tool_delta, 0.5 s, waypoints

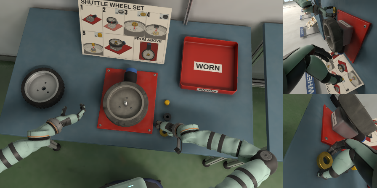R 104 1323 273, 0 100 0, -81 -1 59, 56, tips 13 5 105, 20 73 105, 6 73 105. L -284 1141 332, -6 57 82, -100 0 -7, 52, tips 13 -7 105, 18 -71 105, 4 -72 105. Base. Camera 1324, 0 95 33, 100 0 0

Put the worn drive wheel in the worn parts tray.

R500500464500500500497t500503500i500498500m500499500 L501487504500502500501t500500500i500500500m500500500 B500500500
